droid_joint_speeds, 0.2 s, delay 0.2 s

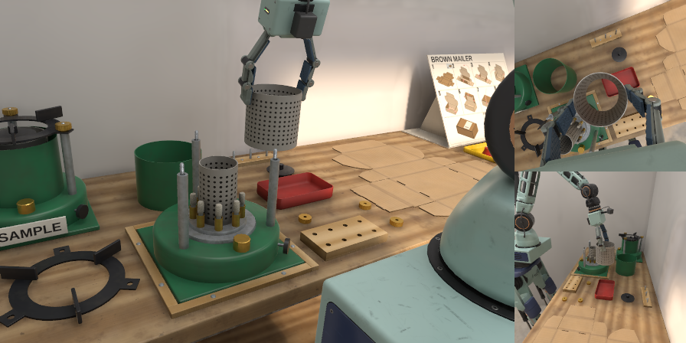R joints -24 14 -34 113 13 38 -12, 527 -53 240, 31 -4 -95, -9 -100 1, 102. Torso joints 407. Base. Camera -112 361 398, 79 -48 -39, -50 -87 5

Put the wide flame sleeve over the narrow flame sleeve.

[-0.44, -0.43, 0.19, 0.25, -0.57, 0.14, 0.85, 0.35, 0.000, 0.000, 0.000, 0.00]
